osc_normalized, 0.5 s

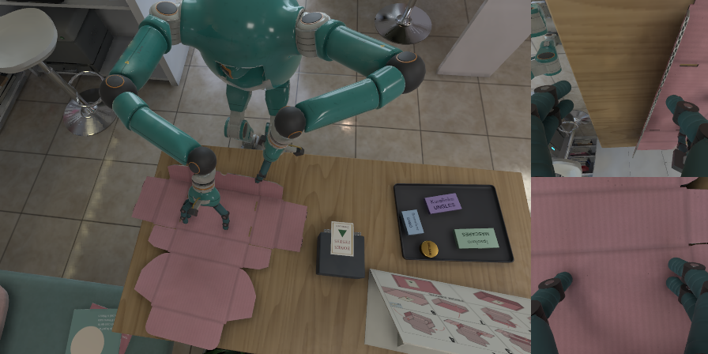R 672 -13 21, 47 -6 -88, -5 -100 4, 106, tips 0 -62 146, 12 61 147, -12 61 146. L 478 134 88, 3 -33 -95, 100 -4 5, 105, tips 0 61 145, 12 -61 147, -12 -60 146. Base. Camera 832 247 891, -35 -11 -93, -17 98 -5

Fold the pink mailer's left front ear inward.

[0.000, 0.000, 0.000, 0.000, 0.000, 0.000, -0.74, 0.000, 0.000, 0.000, 0.000, 0.000, 0.000, 0.000, -0.001, 0.006, -0.265, 0.238, -0.039, 0.078, 0.020, 0.006, -0.67, 0.000, 0.000, 0.000, 0.000, 0.000, 0.000, 0.000, 0.000, 0.000, 0.000, 0.000, 0.000]
